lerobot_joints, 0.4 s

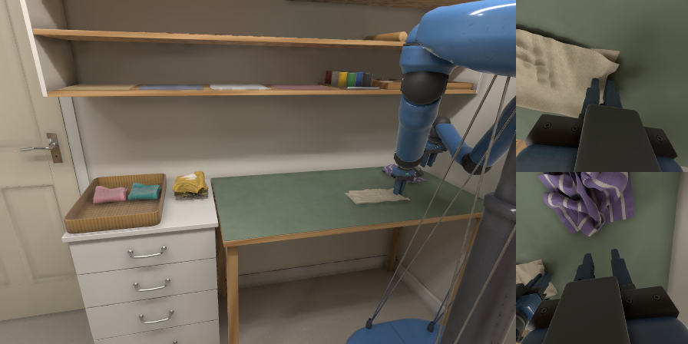R joints 14 23 92 2 -107 -13, 576 -335 122, 14 0 -99, -1 -100 0, 31. L joints -41 35 52 -3 -90 40, 499 -131 14, 0 7 -100, -2 -100 -7, 13. Torso joints 701. Base. Camera -646 844 620, 91 -20 -36, -21 -98 2
{"right_j1.pos": 14.5, "right_j2.pos": 22.8, "right_j3.pos": 91.6, "right_j4.pos": 2.2, "right_j5.pos": -106.6, "right_j6.pos": -13.1, "right_grip.pos": 33, "left_j1.pos": -40.9, "left_j2.pos": 34.9, "left_j3.pos": 52.3, "left_j4.pos": -3.2, "left_j5.pos": -89.7, "left_j6.pos": 39.8, "left_grip.pos": 14, "t1.pos": 701.3, "forward.pos": 0.0, "left.pos": 0.0, "turn_left.pos": 0.0}

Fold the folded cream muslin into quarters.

{"right_j1.pos": 14.4, "right_j2.pos": 22.9, "right_j3.pos": 91.4, "right_j4.pos": 2.2, "right_j5.pos": -106.6, "right_j6.pos": -13.0, "right_grip.pos": 33, "left_j1.pos": -40.5, "left_j2.pos": 34.2, "left_j3.pos": 53.3, "left_j4.pos": -3.1, "left_j5.pos": -90.0, "left_j6.pos": 39.3, "left_grip.pos": 6, "t1.pos": 701.2, "forward.pos": 0.1, "left.pos": 0.0, "turn_left.pos": 0.0}
